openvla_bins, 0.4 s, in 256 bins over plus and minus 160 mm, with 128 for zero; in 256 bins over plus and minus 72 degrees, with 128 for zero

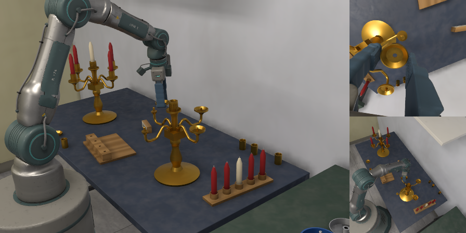R -46 -71 1632, 10 86 50, 8 -50 86, 54. Base. Camera 841, -5 -92 -39

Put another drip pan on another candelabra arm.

113 128 134 128 128 128 126 128 128 128
